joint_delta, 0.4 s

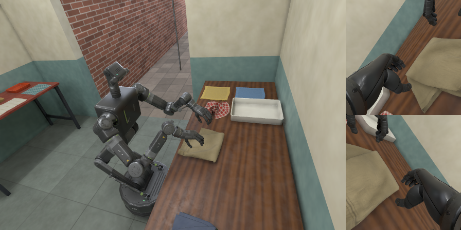R joints 48 19 -35 109 21 -83 16, 564 -80 133, 31 -2 -95, 87 42 27, 52, tips 15 13 125, 21 80 125, 4 80 125, -13 81 121, -28 84 109. L joints 43 20 -22 108 26 -81 2, 579 143 134, 31 2 -95, -85 45 -27, 53, tips 15 -13 125, 21 -81 125, 4 -81 125, -13 -81 122, -27 -84 110. Torso joints 252. Base. Camera 802 -897 986, -33 75 -58, 94 31 -13

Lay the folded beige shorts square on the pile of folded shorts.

R557432509364483463552502t500500500i500500500m500500500r500500500l500500500 L574452497360482471540499t500500500i500500500m500501500r500500500l500500500 B500500500
